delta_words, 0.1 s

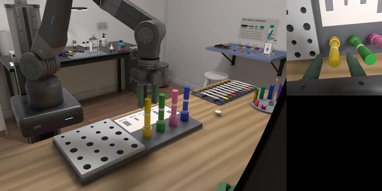R 19 311 688, 0 100 0, 78 0 62, 50. Camera 464, 0 39 92, 100 -1 0

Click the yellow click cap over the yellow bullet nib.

R right 0 open 4
